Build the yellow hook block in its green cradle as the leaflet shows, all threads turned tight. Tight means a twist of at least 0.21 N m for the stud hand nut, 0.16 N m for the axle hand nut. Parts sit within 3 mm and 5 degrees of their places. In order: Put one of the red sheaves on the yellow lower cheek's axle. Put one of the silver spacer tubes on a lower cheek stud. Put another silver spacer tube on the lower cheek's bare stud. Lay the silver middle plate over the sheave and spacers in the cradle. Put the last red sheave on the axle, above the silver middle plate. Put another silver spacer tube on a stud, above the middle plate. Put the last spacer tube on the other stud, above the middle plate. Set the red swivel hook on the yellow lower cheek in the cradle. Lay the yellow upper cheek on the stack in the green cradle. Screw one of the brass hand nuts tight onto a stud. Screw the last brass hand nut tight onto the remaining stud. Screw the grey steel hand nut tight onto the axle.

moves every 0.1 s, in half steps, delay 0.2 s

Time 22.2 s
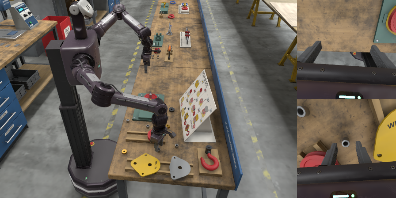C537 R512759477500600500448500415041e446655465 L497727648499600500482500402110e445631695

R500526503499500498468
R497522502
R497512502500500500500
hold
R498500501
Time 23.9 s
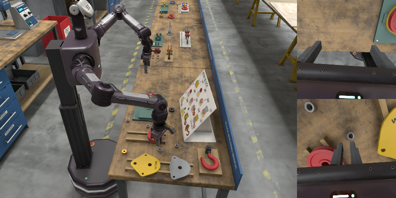C537 R513752484500600500448500415007e446654466 L497727648499600500482500402110e445631695

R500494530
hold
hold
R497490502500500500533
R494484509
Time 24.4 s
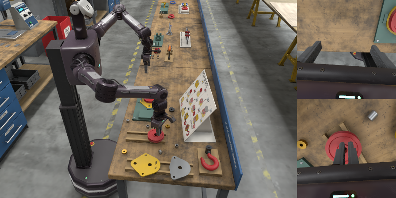C537 R513749495500600500448500415007e449652468 L497727649499600500482500402110e445631695

R486484525
R478490541
R469498558
R461508572
R459516578500498500500
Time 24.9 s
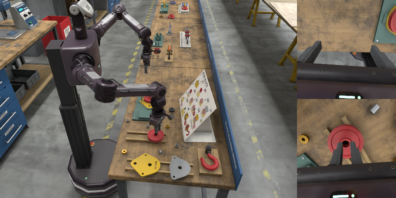C537 R510747501500600500448500415031e449652468 L497727648499600500482500402110e445631695

R460522577
R464524569e527504520
R469526556
R477524540
R483524528
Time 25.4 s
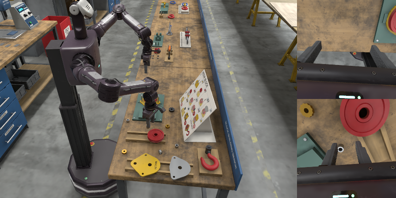C537 R499752521500600500448500414040e454653472 L497727649499600500482500402110e445631695

R490518517
R495512506
R497506500
hold
hold
